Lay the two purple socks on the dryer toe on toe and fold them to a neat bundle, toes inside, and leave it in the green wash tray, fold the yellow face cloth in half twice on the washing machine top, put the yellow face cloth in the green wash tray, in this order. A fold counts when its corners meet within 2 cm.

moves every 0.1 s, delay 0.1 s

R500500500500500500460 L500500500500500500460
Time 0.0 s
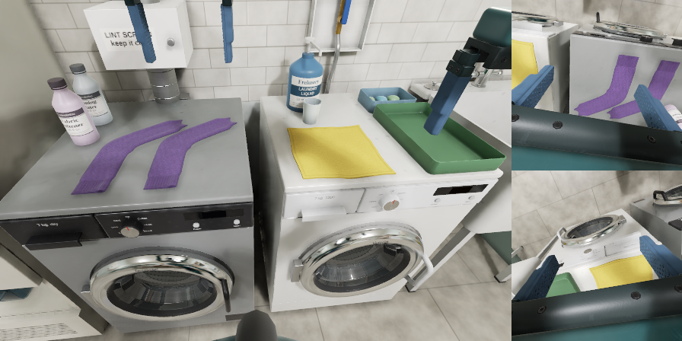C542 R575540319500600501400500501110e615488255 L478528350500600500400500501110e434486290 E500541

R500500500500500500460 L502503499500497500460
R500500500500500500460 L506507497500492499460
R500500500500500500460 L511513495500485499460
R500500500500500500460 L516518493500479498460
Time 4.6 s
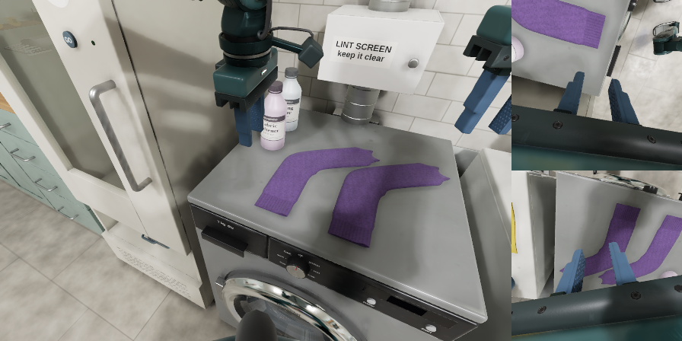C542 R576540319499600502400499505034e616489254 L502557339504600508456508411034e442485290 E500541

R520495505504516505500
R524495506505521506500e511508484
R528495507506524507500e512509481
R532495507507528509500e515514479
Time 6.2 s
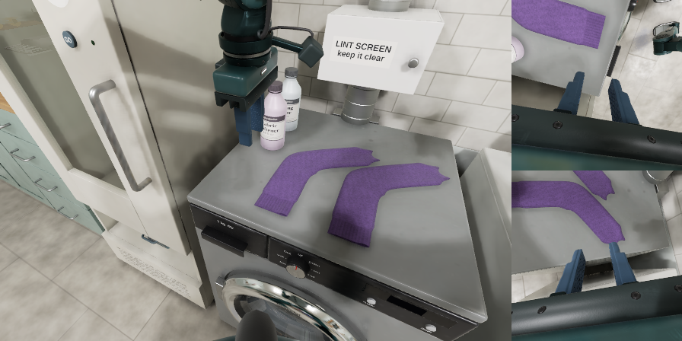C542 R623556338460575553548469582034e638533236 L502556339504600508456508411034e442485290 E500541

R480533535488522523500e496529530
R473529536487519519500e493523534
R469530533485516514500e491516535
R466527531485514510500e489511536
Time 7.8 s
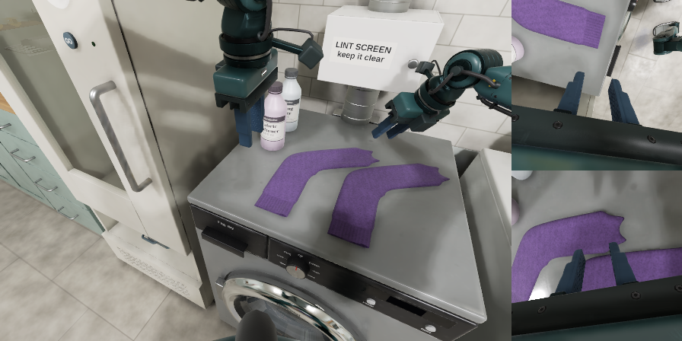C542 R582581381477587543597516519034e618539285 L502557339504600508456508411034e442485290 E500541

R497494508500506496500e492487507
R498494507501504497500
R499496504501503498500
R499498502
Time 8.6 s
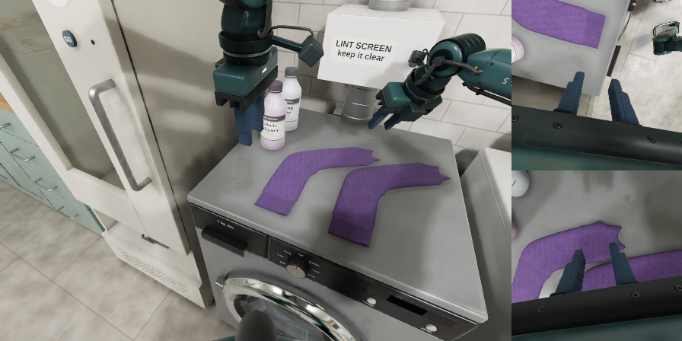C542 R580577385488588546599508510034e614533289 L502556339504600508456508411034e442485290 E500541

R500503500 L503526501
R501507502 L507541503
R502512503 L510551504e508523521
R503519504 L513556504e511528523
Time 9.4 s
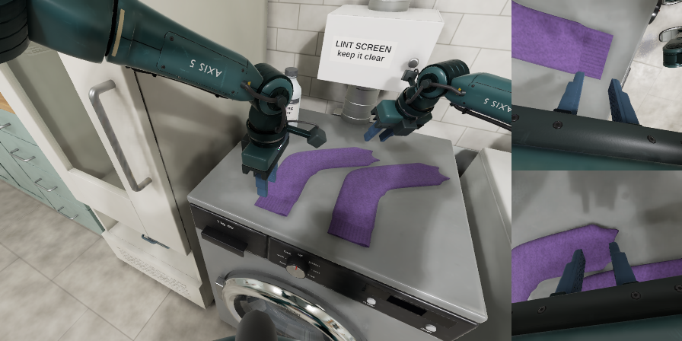C542 R582590389488588546599509510034e613537291 L511591342504600507456508411034e450501302 E500541

R504518508 L508516503
R503509504 L505508501
hold
R500500500500501500500
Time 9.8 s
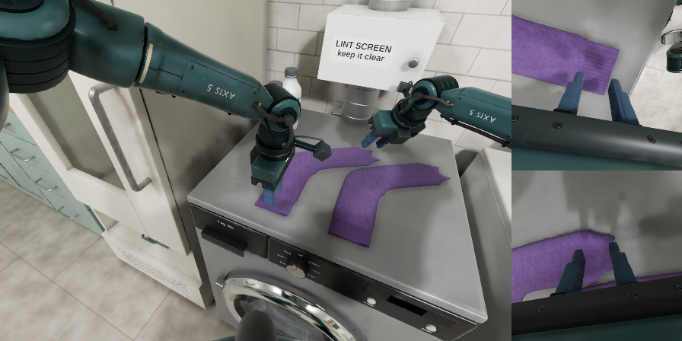C542 R584596391488588546599509510034e610541293 L514597342504600507456508411034e454507305 E500541

hold
hold
R500501501 L500501500
R500508503 L499508498
R501517505500499500500 L499516496501501500500
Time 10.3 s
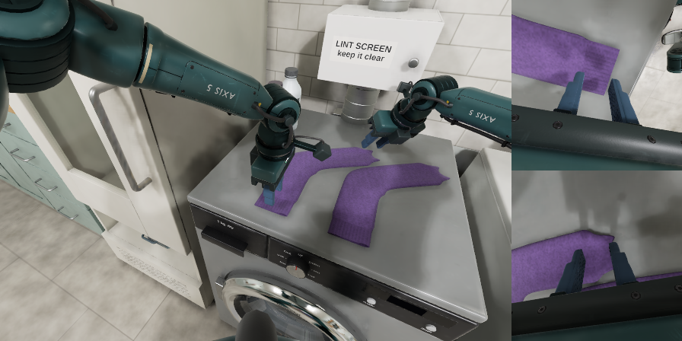C542 R584597391488588546599509509034e610541294 L514597343504600508456508411034e454507305 E500541

R500519504 L500519497
R500516502 L501517499500500500500
R500509501 L501511500
R500505501 L500505500
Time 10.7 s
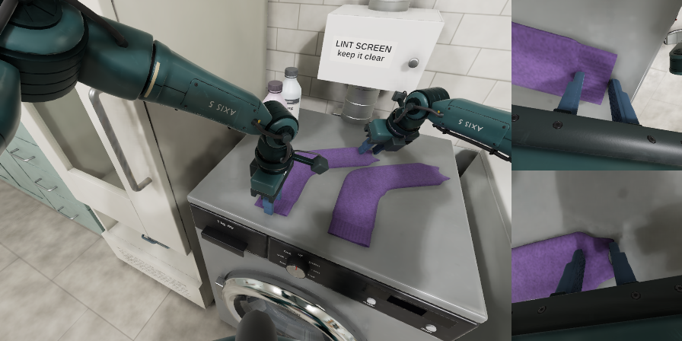C542 R584603393488588546599509510034e608545295 L514604341504600508455509411034e455510306 E500541

R500504501500500500500
R499504501500500500490 L500504501500500500490
R497504501 L501503502
R494504500500500501483 L503502507501500500490
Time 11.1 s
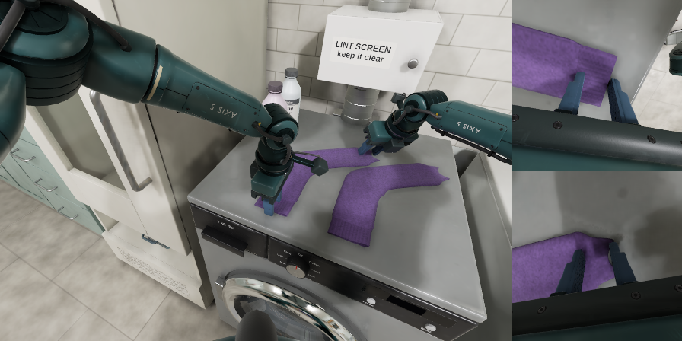C541 R584604393488588546599508510031e608545296 L514605341504600507455508411030e455511307 E500541

R491504500 L503502507501500500490
R493503500499500500492 L503502507501500499490
R493503499499499500493 L503501506500500500492
R495504499 L502501506500500500495
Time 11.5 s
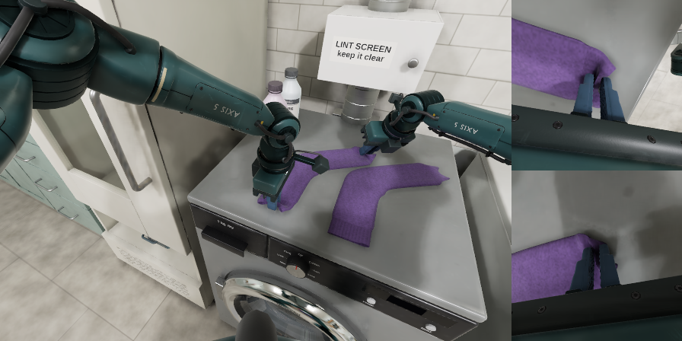C541 R582604393488588547599509510010e607545296 L514605343504600508455509411011e456512307 E500541

R497504499499500500495
hold
hold
hold
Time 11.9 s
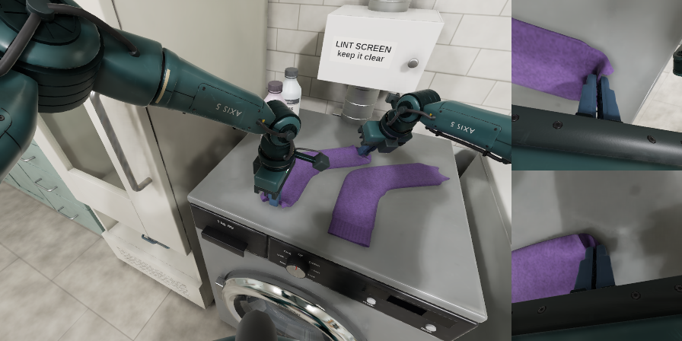C541 R580604393488588546599508510003e607545296 L515605345504600509455510411004e456513307 E500541

R500503500 L501500501500500500492
R502496499 L503493501e498501501
R504486498500500501500 L505484502e496500501
R508473497 L509473503e499494498
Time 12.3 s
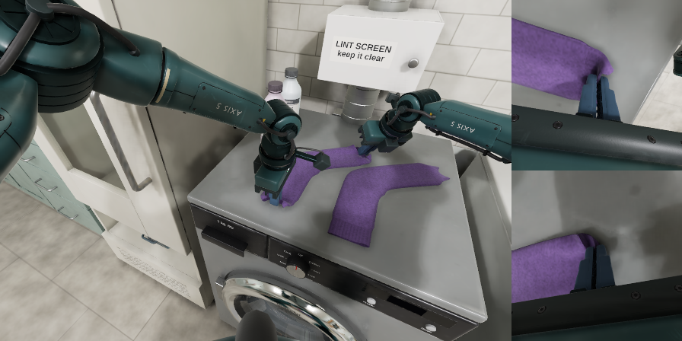C542 R580603393488588546599508510003e607544296 L516604345504600509455510411004e456513307 E500541

R512464496500500502500 L515465502501500499500
R518464493499500503500 L520464499502500499500
R522468491499500503500 L523467496503500499500
R527474489500500503500 L528473493503500499500
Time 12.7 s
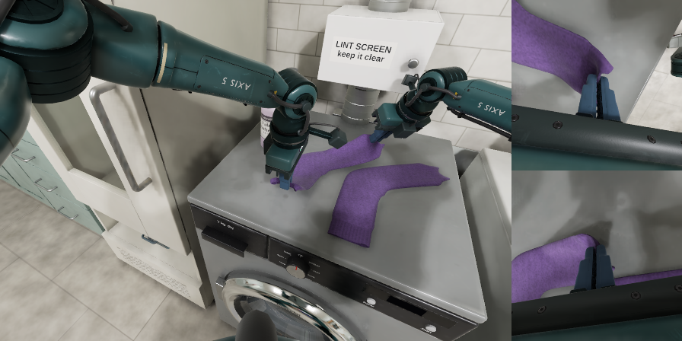C542 R586590391485588546599511510003e612539292 L522591346505599510455511411004e457509305 E500541

R529480487500500504500 L529481490503500498500
R527487488499500504500 L526488489503500498500
R519494491499500503500 L518494491502500499500
R510499496 L510498496501500499500
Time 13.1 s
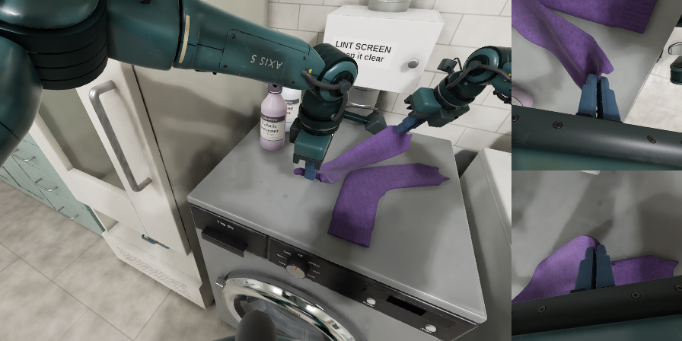C542 R598581386481587545598517510003e618537286 L533582342507599515456517412004e464505302 E500541

hold
R500500500 L500500500
L499500500
hold
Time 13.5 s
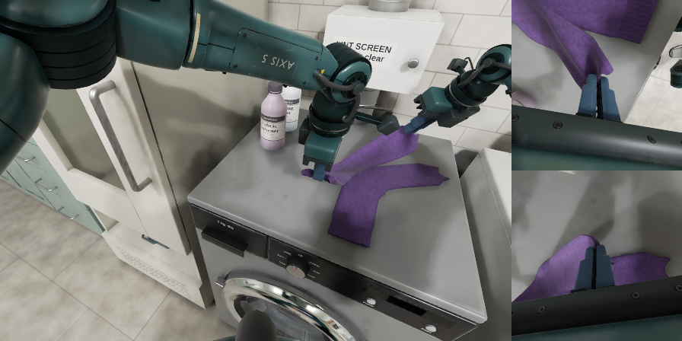C542 R600581384480587545598518510003e619537285 L536581340508598516456518412004e466505301 E500541

hold
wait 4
R508502496500500501500 L506502494501500500500
R517504492500500503500 L513504487502500499500
R525509487500500504500 L520509480504500499500
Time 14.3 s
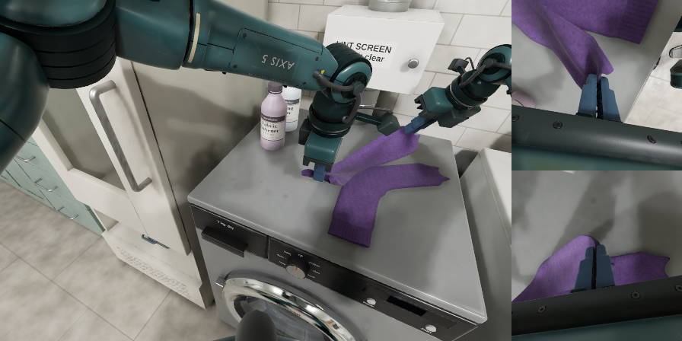C542 R600581384480587545598518510003e620537284 L536581340508598516456518412004e466505301 E500541

R529515485500500504500 L523516476504500498500e514504497
R529522486500500504500 L521522478504500498500e511514503
R525526488500500504500 L518526481503500498500e509520506
R518527491500500503500 L515528485502500499500e507526508
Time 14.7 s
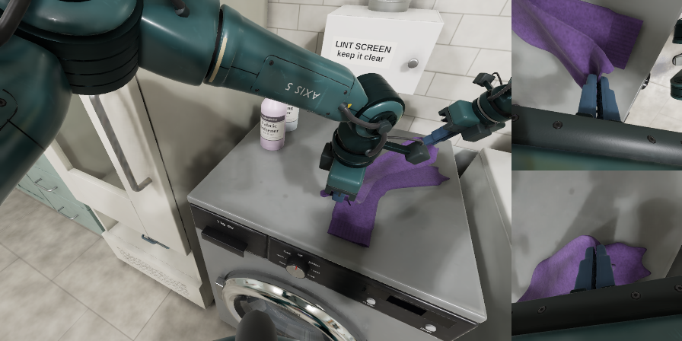C542 R613587378474586545597524509003e624541278 L545588330510597522457524413004e472507300 E500541

R513526494500500502500 L512528490502500499500e506528508
R511524495 L508526493e504526507
R509520496500500501520 L505520493501500499518e501521506
R508511497 L502511494
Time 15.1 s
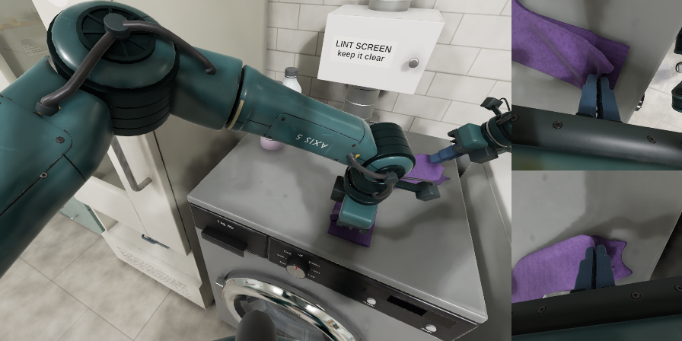C542 R620598375472585545596527509003e625545275 L551599325512596524457527414004e475518303 E500541

R506502500 L499503495
R504498501 L497499495
R503498501 L497498496
R502499500
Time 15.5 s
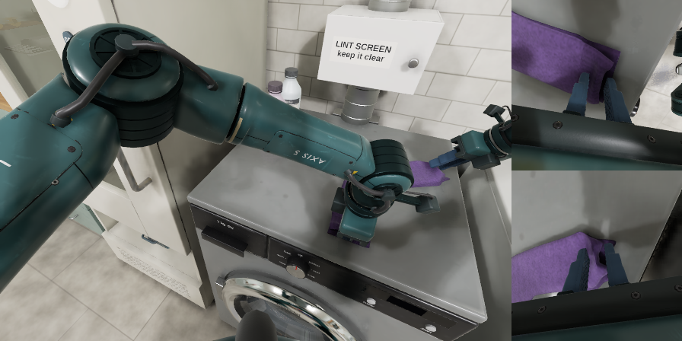C542 R623601374471585545596528509023e625546276 L551602323512596525457528414022e474520304 E500541

hold
hold
hold
R501499500500500500530 L500497498500500500512
R502498500 L499493496
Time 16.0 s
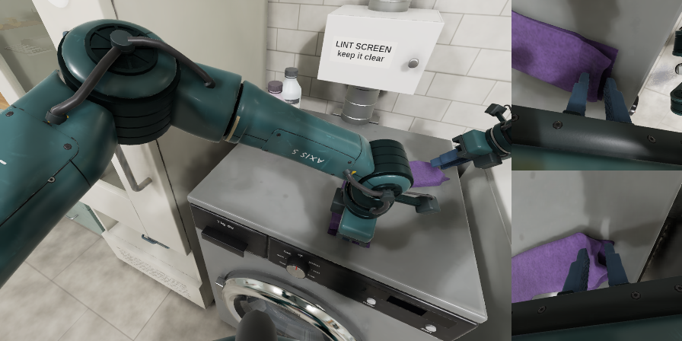C542 R623601374471585545596528509023e625546276 L550602322512596525457528414022e474520304 E500541

R502496500 L497489494
R502495500 L496487493
R501495500 L496486492
R501495500500500499500 L493484492
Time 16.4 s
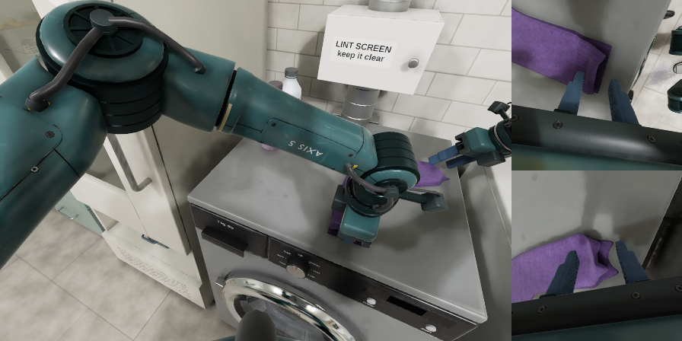C542 R624599374471585545596528509051e625546276 L549597320513596525457528414034e472517304 E500541

R498495499499499497500 L485478492
R496495498498499494500 L476472493
R492495497498500491500 L468473498
R490497496497500489500 L465478503
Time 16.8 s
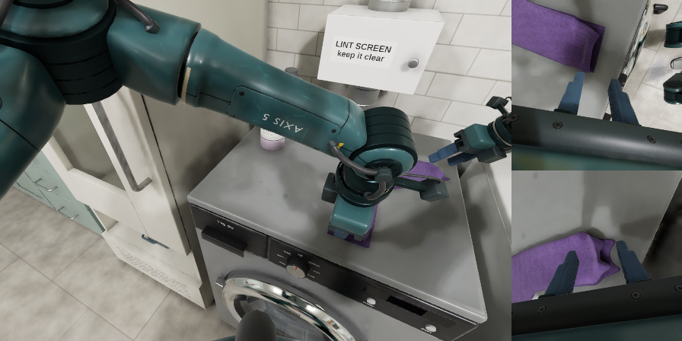C542 R623597374475587543597523510053e625544276 L543588316513596525457528414034e465509304 E500541

R491499497497499490500 L470484506
R493500498498499493500 L478490506
R496500499499500496500 L488496503
R499500499
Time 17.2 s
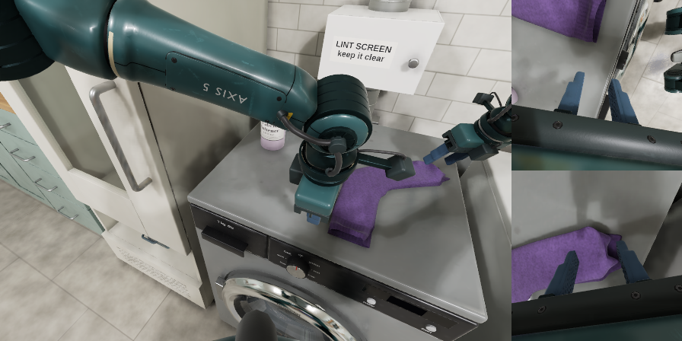C542 R619596372487591540599509510053e626542275 L530580318513596525457528414034e452504304 E500541

hold
hold
hold
hold
R501505501
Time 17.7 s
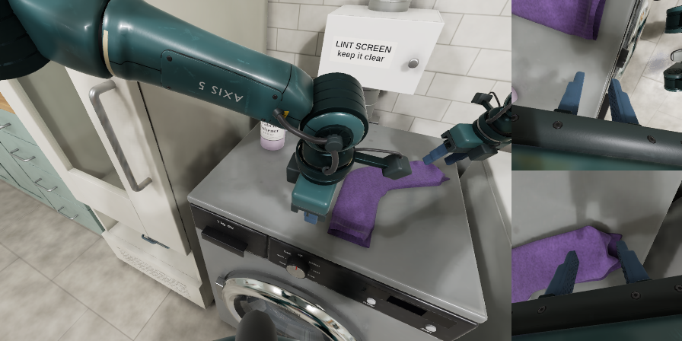C542 R619596372488591540599509510053e626542275 L529580318512596525457528414034e451504304 E500541

R503515503
R503520503
R502520502
R501514501
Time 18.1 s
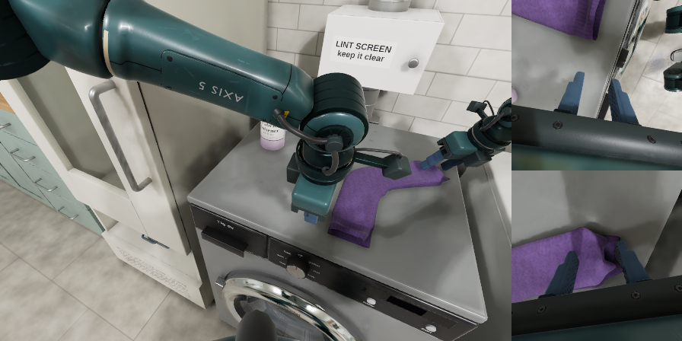C542 R620602373488591540599509510053e625544276 L529580318512596525457528414034e451504304 E500541

R500508501
R499506501500500500490
R497505500
R494504499499499501482
